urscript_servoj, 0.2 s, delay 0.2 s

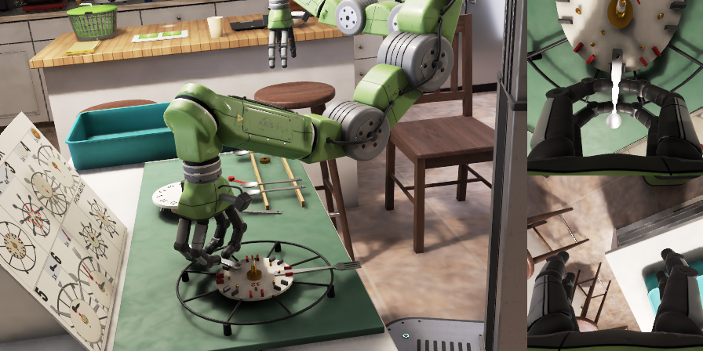R joints 32 18 63 38 105 165 -17, 516 -465 985, 0 0 -100, 0 100 0, 126, tips 18 -74 147, 18 74 147, -18 74 147, -18 -74 147. L joints 42 19 23 72 62 -151 -96, 443 525 855, 0 0 -100, 44 90 0, 6, tips 18 11 130, 18 -10 130, -18 -9 131, -18 9 131. Torso joints 690. Base. Camera 114 1389 1362, 24 -90 -37, -97 -23 -8
servoj([0.5531, 0.3141, 1.0938, 0.6573, 1.8354, 2.8742, -0.2892]) # right
rq_move(0) # right
set_thumb([0.018, -0.074, 0.147]) # right
set_index([0.018, 0.074, 0.147]) # right
set_middle([-0.018, 0.074, 0.147]) # right
set_ring([-0.018, -0.074, 0.147]) # right
servoj([0.7365, 0.3280, 0.4063, 1.2543, 1.0897, -2.6323, -1.6769]) # left
rq_move(244) # left
set_thumb([0.018, 0.011, 0.130]) # left
set_index([0.018, -0.010, 0.130]) # left
set_middle([-0.018, -0.009, 0.131]) # left
set_ring([-0.018, 0.009, 0.131]) # left
set_torso([0.690])
set_base([0.000, 0.000, 0.0000])

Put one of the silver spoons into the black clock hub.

servoj([0.5522, 0.3153, 1.0933, 0.6565, 1.8348, 2.8743, -0.2885]) # right
servoj([0.7373, 0.3301, 0.3966, 1.2553, 1.0813, -2.6188, -1.6878]) # left
rq_move(255) # left
set_thumb([0.018, 0.003, 0.125]) # left
set_index([0.018, 0.003, 0.122]) # left
set_middle([-0.018, 0.003, 0.124]) # left
set_ring([-0.018, -0.004, 0.123]) # left
set_base([0.000, 0.000, -0.0002])
